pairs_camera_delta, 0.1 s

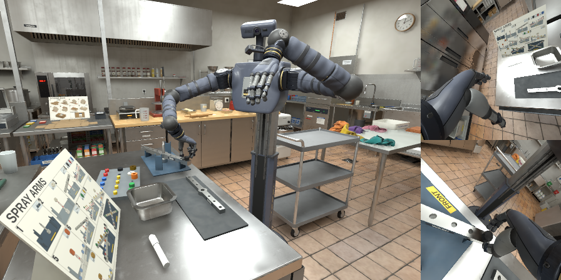R -125 89 1226, 0 97 25, 75 -17 64, 33, tips 15 22 125, 24 71 126, 6 71 125, -10 40 66, -21 39 60. L 159 -136 764, -1 97 26, 59 -21 78, 96, tips 15 12 123, 21 -106 124, 4 -106 125, -13 -107 122, -28 -104 102. Base. Camera 1392, 1 -97 -26

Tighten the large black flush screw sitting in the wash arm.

R: position x=+0 y=+0 z=+1 rotation rx=+0.3 ry=-0.1 rz=+0.4 grip=-1 thumb thumb_x=+1 thumb_y=+0 thumb_z=+0 index index_x=+0 index_y=+0 index_z=+0 middle middle_x=+0 middle_y=+0 middle_z=+0 ring ring_x=+0 ring_y=+0 ring_z=+0 little little_x=+0 little_y=+0 little_z=+0 | L: position x=-1 y=-1 z=+1 | base forward=+0 left=+0 turn_left=+0.0
